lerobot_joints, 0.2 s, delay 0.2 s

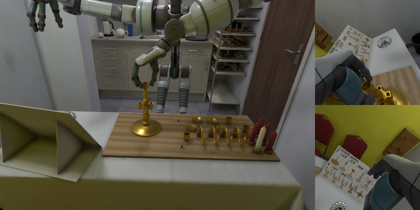R joints 33 97 14 113 89 -73 26, 603 -510 488, 0 0 -100, 100 0 0, 119, tips 21 -14 152, 30 130 154, 6 130 155. L joints 139 29 -121 115 86 -30 24, 620 -80 257, 0 0 -100, -43 91 0, 31, tips 21 -32 153, 33 -84 154, 9 -84 154. Torso joints 452. Base. Camera 1419 96 565, -88 -14 -46, -16 99 1
{"right_j1.pos": 32.6, "right_j2.pos": 97.2, "right_j3.pos": 14.4, "right_j4.pos": 113.4, "right_j5.pos": 89.4, "right_j6.pos": -72.9, "right_j7.pos": 26.2, "right_grip.pos": 100, "right_thumb_x.pos": 21.3, "right_thumb_y.pos": -13.6, "right_thumb_z.pos": 151.9, "right_index_x.pos": 29.9, "right_index_y.pos": 129.6, "right_index_z.pos": 153.6, "right_middle_x.pos": 5.7, "right_middle_y.pos": 130.3, "right_middle_z.pos": 154.5, "left_j1.pos": 139.2, "left_j2.pos": 29.5, "left_j3.pos": -120.8, "left_j4.pos": 115.4, "left_j5.pos": 85.8, "left_j6.pos": -29.8, "left_j7.pos": 24.2, "left_grip.pos": 26, "left_thumb_x.pos": 21.1, "left_thumb_y.pos": -32.4, "left_thumb_z.pos": 152.8, "left_index_x.pos": 33.3, "left_index_y.pos": -83.6, "left_index_z.pos": 154.3, "left_middle_x.pos": 8.8, "left_middle_y.pos": -83.7, "left_middle_z.pos": 154.1, "t1.pos": 452.2, "forward.pos": 0.0, "left.pos": 0.0, "turn_left.pos": 0.0}

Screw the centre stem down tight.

{"right_j1.pos": 32.6, "right_j2.pos": 97.2, "right_j3.pos": 14.5, "right_j4.pos": 113.4, "right_j5.pos": 89.4, "right_j6.pos": -72.9, "right_j7.pos": 26.2, "right_grip.pos": 100, "right_thumb_x.pos": 21.2, "right_thumb_y.pos": -13.5, "right_thumb_z.pos": 151.9, "right_index_x.pos": 30.0, "right_index_y.pos": 129.5, "right_index_z.pos": 153.6, "right_middle_x.pos": 5.7, "right_middle_y.pos": 130.2, "right_middle_z.pos": 154.5, "left_j1.pos": 137.3, "left_j2.pos": 28.5, "left_j3.pos": -117.0, "left_j4.pos": 121.0, "left_j5.pos": 60.9, "left_j6.pos": -46.7, "left_j7.pos": 68.8, "left_grip.pos": 26, "left_thumb_x.pos": 21.0, "left_thumb_y.pos": -32.5, "left_thumb_z.pos": 152.8, "left_index_x.pos": 33.3, "left_index_y.pos": -83.4, "left_index_z.pos": 154.2, "left_middle_x.pos": 8.8, "left_middle_y.pos": -84.0, "left_middle_z.pos": 154.0, "t1.pos": 451.7, "forward.pos": 0.2, "left.pos": 0.1, "turn_left.pos": 0.0}
